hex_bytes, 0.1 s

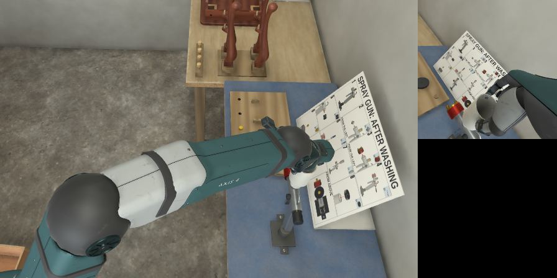R 248 717 404, -5 99 13, 94 1 33, 27, tips 8 19 123, 18 77 125, 6 45 63. Base. Camera 1831, 2 83 55, 100 -2 0

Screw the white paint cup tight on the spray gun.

800800800800800800DB678278080080D87480D800800800800800800
